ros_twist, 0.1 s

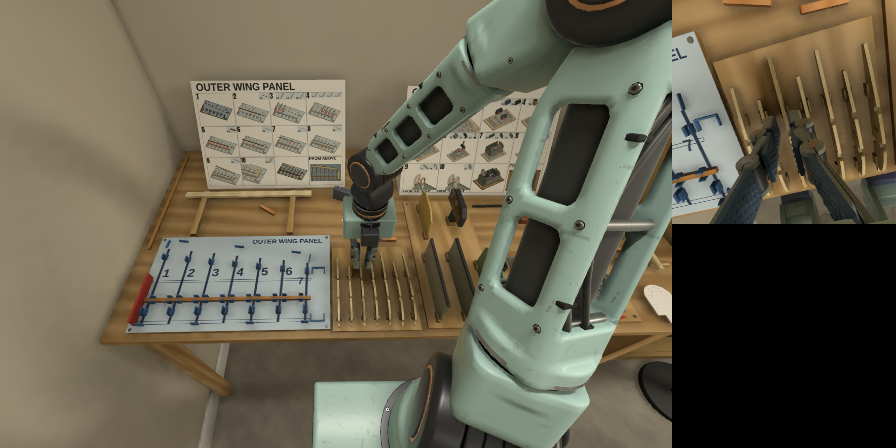R 374 70 928, 0 1 -100, 1 -100 -1, 13. Base. Head -1 52. Camera -4 134 1536, 62 -1 -78, -1 -100 0

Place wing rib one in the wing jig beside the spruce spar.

twist: {linear: {x: 0.005, y: 0.000, z: -0.060}, angular: {x: -0.04, y: 0.05, z: 0.01}}
gripper: {position: 0.013}
cmd_vel: {linear: {x: 0.000, y: 0.000}, angular: {z: 0.00}}
head: {pan: 0.00, tilt: 0.00}
